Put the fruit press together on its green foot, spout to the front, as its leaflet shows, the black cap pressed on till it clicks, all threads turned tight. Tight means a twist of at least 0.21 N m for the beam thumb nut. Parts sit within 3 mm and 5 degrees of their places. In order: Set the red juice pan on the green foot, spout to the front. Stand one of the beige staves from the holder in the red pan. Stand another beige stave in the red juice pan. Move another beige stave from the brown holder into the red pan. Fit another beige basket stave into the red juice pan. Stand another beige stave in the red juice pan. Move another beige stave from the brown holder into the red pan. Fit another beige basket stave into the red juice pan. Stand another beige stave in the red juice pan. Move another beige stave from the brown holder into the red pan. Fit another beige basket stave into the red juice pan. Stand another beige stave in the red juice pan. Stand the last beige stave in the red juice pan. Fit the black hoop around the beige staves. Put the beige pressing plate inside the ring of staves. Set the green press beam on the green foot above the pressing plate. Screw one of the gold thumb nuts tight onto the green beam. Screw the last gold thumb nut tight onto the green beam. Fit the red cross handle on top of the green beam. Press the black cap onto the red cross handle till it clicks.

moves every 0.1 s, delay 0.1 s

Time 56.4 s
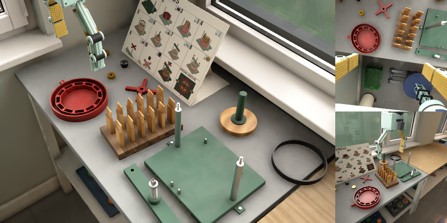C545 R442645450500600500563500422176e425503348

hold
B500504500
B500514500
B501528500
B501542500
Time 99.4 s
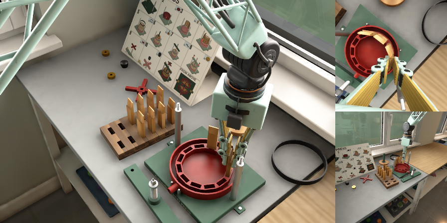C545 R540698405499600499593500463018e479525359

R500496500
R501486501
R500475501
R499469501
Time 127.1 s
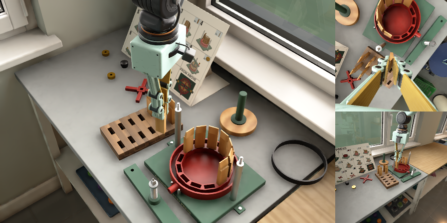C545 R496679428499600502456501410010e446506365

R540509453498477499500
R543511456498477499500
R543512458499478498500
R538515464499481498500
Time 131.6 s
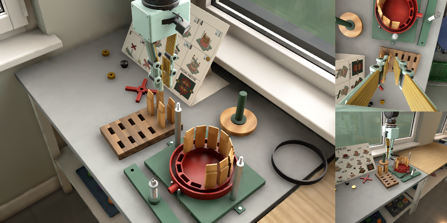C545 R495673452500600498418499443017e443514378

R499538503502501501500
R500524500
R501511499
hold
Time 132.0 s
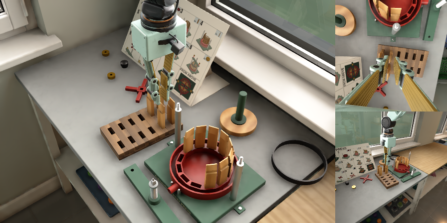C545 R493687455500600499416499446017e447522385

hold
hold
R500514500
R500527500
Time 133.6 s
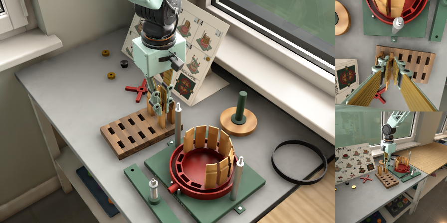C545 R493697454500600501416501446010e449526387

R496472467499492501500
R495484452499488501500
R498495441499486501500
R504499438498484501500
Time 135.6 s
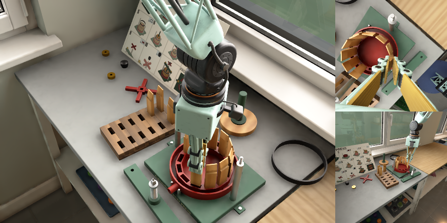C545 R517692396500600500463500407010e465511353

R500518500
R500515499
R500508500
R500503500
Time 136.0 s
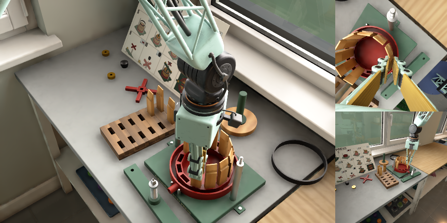C545 R518699396500600500463500407010e468515356

hold
hold
R500500500
hold
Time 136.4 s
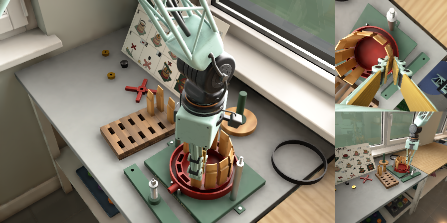C545 R518699396500600500462500407010e468515356

hold
hold
R500500500500500500510
R500500500500500500507
hold
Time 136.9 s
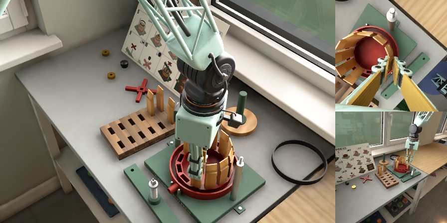C545 R518699396500600500463500407015e468515355

hold
R500496500
R500485500
R500474501
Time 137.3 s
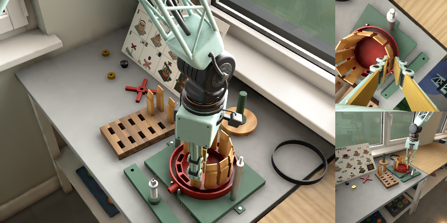C545 R517698396500600500462500407017e468514355

R499468502
R494470508499502501500
R485474521499506501500
R476480534499509500500
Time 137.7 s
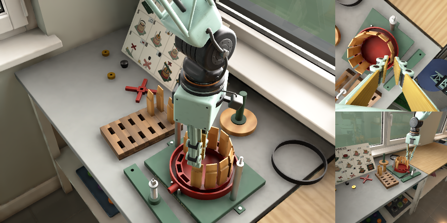C545 R516684398500600500460500408017e462507351

R468485545500512500500
R465489552500513500500
R466493556500514501500
R469497558501514501500
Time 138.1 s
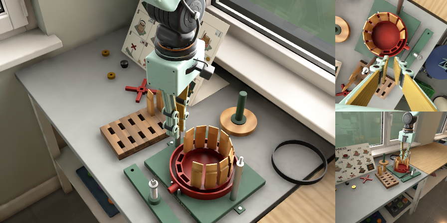C545 R502678418501600499444500417017e450505359

R473501560501514501500
R476505561501514501500
R480510563502514501500
R484513561502514500500
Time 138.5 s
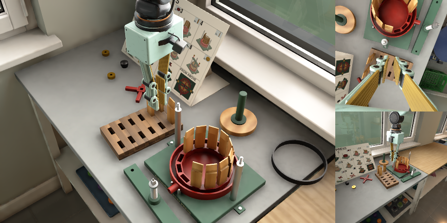C545 R490679444500600498428499431017e443511374

R487516557502513500500
R490519548503510500500
R495520532503507500500
R498517516503504500500
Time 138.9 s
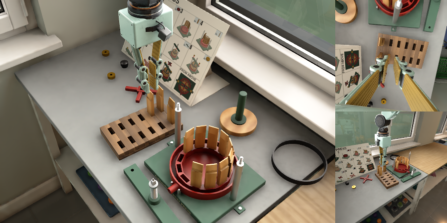C545 R485685466500600498417499444017e440522389

R500510506
hold
hold
hold
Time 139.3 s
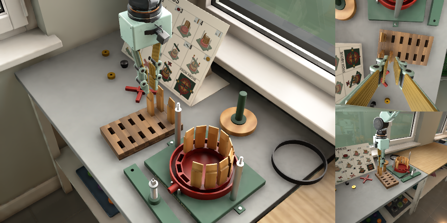C545 R485689469500600499416500446017e441526392

R500514500
R500527500
R500534500
R500527500
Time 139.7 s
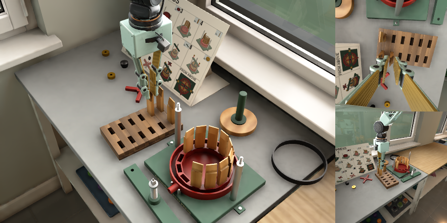C545 R485697469500600500416500446017e442529394

R500516500
R500507500500500500483
hold
hold
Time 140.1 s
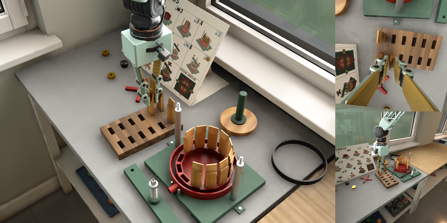C545 R485702469500600500416500446012e444533397

hold
R500499500
R500488500
R500474499
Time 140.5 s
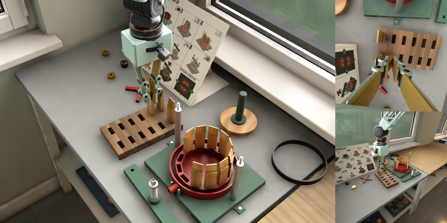C545 R485702469500600500416500446010e444533397

R501463491
R502463481500499500500
R505473463
R507485448499498501500
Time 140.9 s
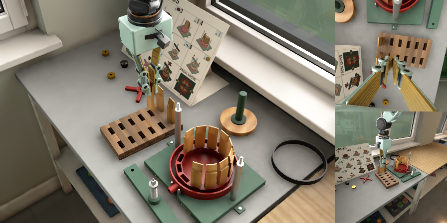C545 R485687463501600501416501445010e441523390

R511495439499498501500
R514499436498498501500
R519501436498498501500
R524502438498497501500
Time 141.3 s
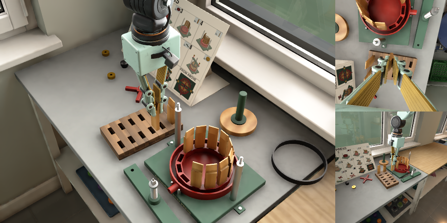C545 R490685437500600502418501443010e444512375

R529502440
R532502443498498500500
R532505448497497500500
R529509456
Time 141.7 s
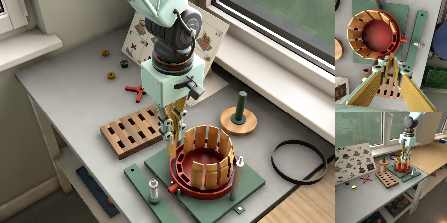C545 R501686414499600502420501440010e453507361

R520516472
R510519487498499498500
R503513497
R501504500
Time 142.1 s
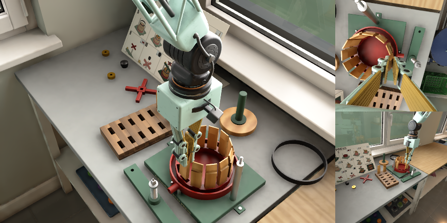C545 R510692401499600501421500438010e461510356

hold
hold
R500502500
R500504500500501500500
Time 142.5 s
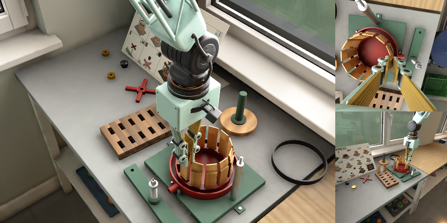C545 R510692401500600500421500438010e461510357

R500509500
R500512500
R500514500
R500513499
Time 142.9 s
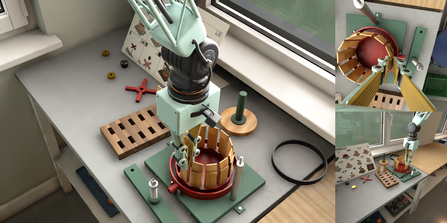C545 R510696401500600500421500439010e462512358

R500508499501500499500
hold
hold
hold
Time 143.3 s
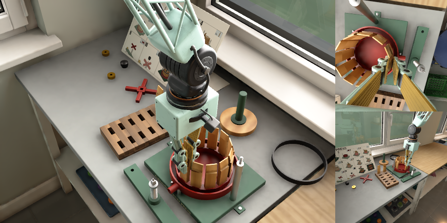C545 R510698401501600501421501439010e464513359

R500500500
hold
hold
hold
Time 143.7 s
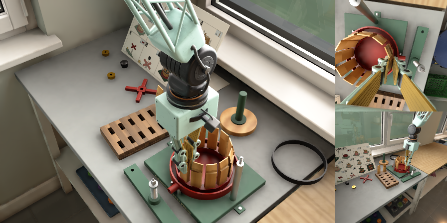C545 R510698401501600501421501439010e464513359

R500500500500500500510
R500500500501500500507
hold
R500500500500500500500
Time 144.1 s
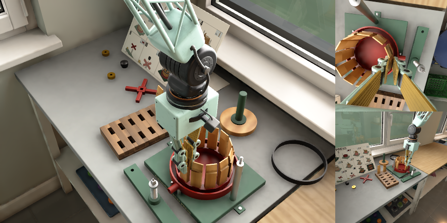C545 R510699401501600501421502439014e463513359

hold
hold
R501496500
R501486500499500501500
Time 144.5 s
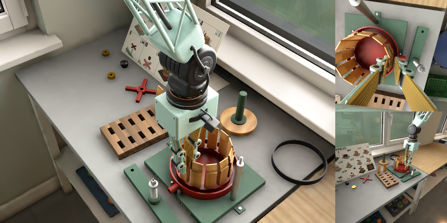C545 R510698401501600501421501439017e463513359

R500475501
R498468502
R493467508
R483469521500501500500
